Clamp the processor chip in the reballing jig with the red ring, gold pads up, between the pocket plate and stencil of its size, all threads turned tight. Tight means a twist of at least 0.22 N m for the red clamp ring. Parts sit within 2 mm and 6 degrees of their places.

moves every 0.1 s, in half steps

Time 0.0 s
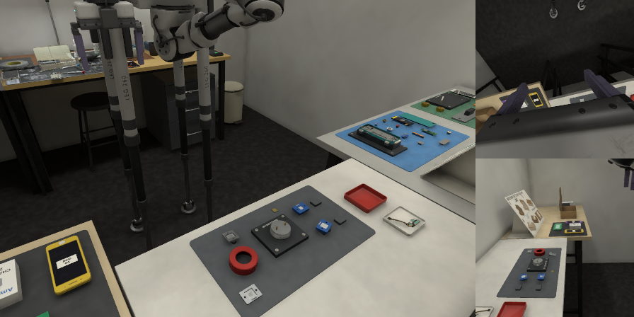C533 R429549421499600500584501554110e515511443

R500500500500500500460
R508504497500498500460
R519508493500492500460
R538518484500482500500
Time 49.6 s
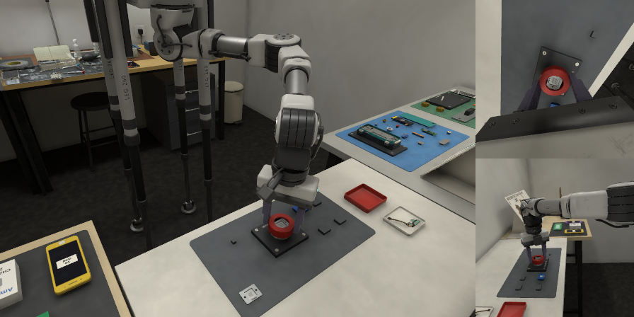C533 R526614363500600500411500546055e531545453

R501498498501612503500
R501498498501612503500
R501498498501610503500
R500498500502610501500
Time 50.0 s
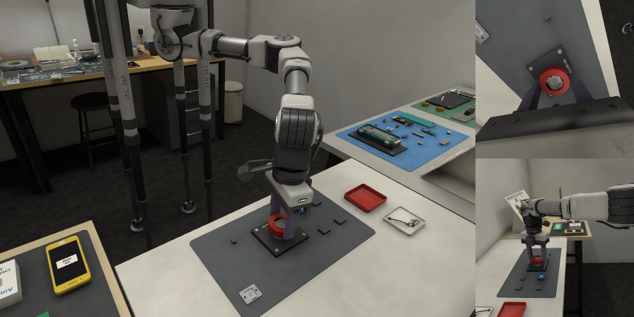C533 R526614363500600499475501597055e531545453

R500498500502610501500
R500498500504610502500
R500498500504610502500
R500498500503610499500
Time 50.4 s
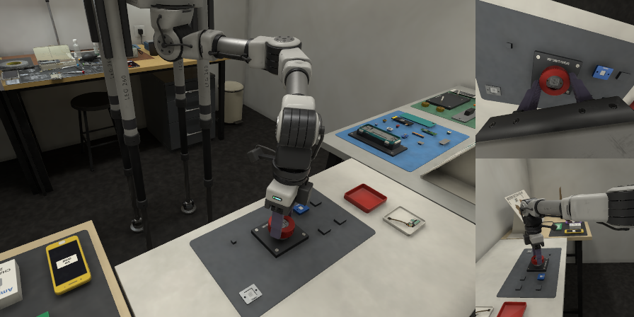C533 R526614363499600499555501583055e531546453

R500498500503612499500
R500498500503612499500
R500498500503602499510
R500498500501564498508
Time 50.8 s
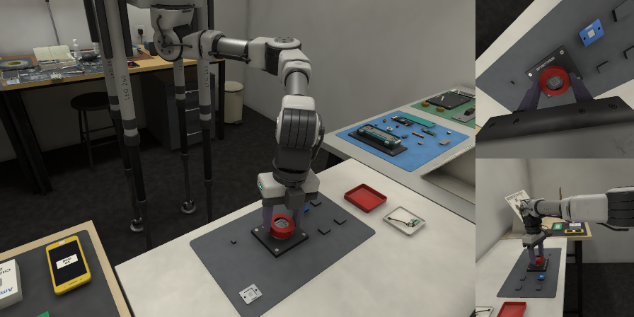C533 R526614363499600500599501517055e531547453

hold
R500498500501504498500
hold
hold
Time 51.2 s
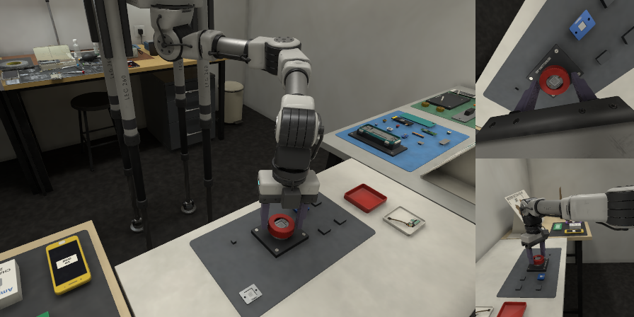C533 R526614363500600500600500506063e531546453

R500502500500492500500
R500502500500454500500
R500500500498412499500
R500500500498392499500e502504505
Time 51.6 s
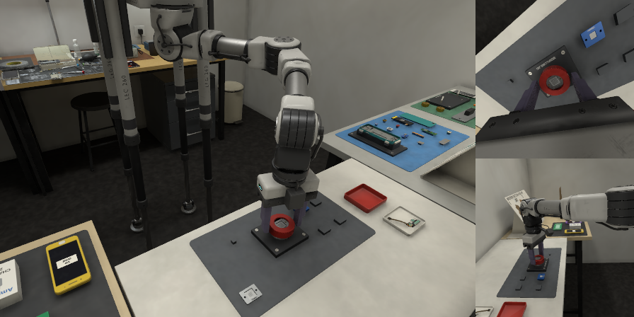C533 R526614363500600500592500540063e531546453

R502500501500390500500
R500500500500390500500
R500500500499388497500
R500500500499388497500
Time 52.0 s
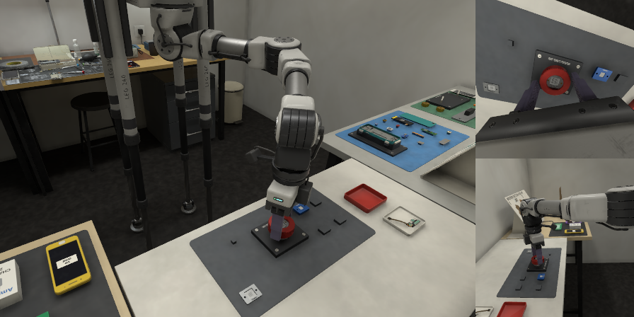C533 R526614363500600500532500595063e531546453

R500500500498390499500
R500500500498390499500
R500500500500390500500
R500498500500390500500
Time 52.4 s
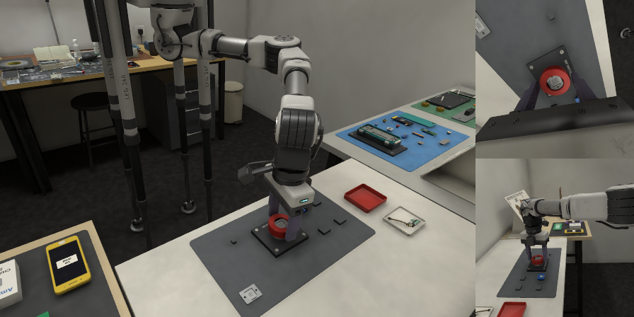C533 R526614363500600500451500587063e531546453

R500500500498390499500
R500500500498390499500
R500500500498390499500
R500500500499388497500
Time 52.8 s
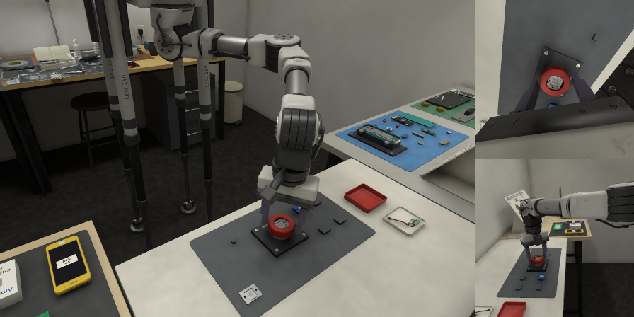C533 R526614363500600500402500522063e531545453

R500500500501388498500
R500498500500390500500
R500500500498390499500e501500503
R500500500498390499500
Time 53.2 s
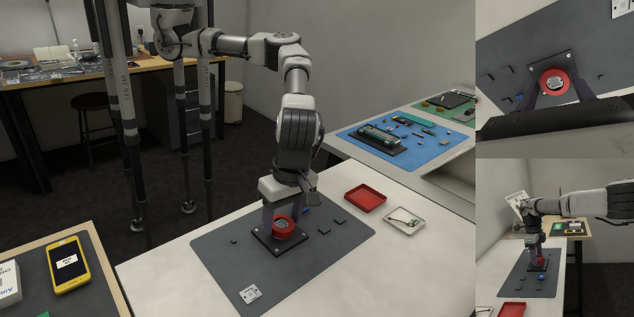C533 R526614363500600500419500442063e530544452

R500500500498390499500
R500500500499390497500
R500500500501390498500
R500500500500390500500
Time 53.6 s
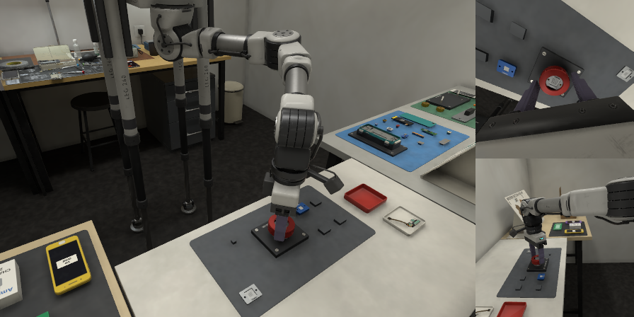C533 R526614363500600500488500401063e530542452

R500500500498390499500
R500500500498390499500
R500500500498388499500
R500500500500388500500e499500497
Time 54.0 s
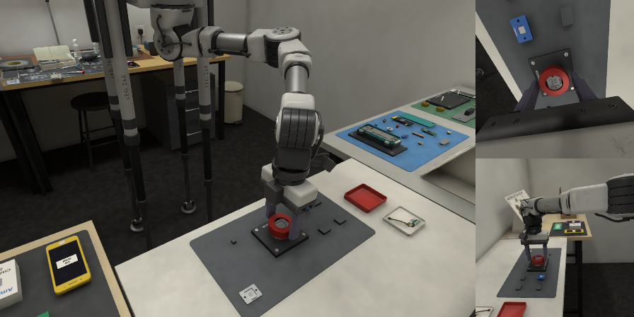C533 R526614363500600500566500425063e530541452

R500498500500398500500
R500500500500436500500
hold
R500500500
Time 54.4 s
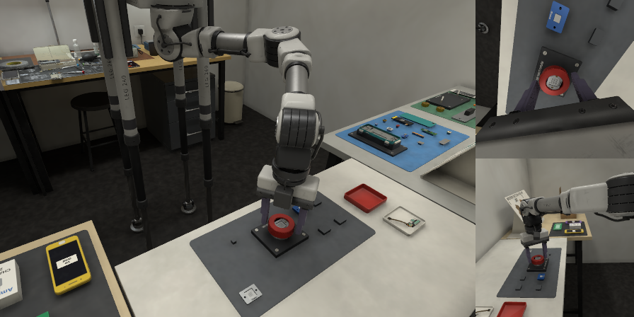C533 R526614363500600500594500466063e530540452

R500500500500500500484
hold
hold
hold
hold
